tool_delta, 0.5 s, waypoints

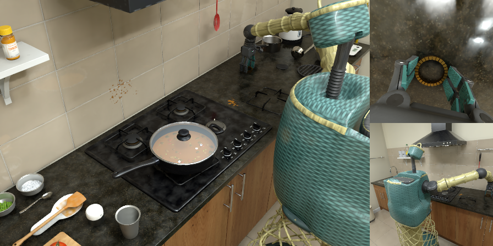R 375 1084 2103, -1 100 0, -65 0 -76, 70. Base. Camera 1098, -1 58 81, 100 1 0

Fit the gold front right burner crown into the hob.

R558668468500500500490 B500500500
